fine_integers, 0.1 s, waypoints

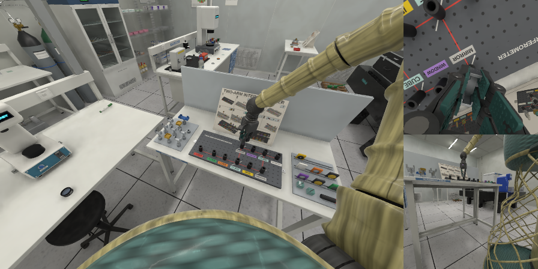R 657 -333 960, 0 0 -100, 97 25 0, 16. Base. Camera 131 -10 1557, 70 -8 -71, -12 -99 0
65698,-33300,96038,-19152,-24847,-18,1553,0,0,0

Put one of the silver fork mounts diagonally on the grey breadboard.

65671,-33312,94544,-19278,-24832,-34,44,20,0,-4
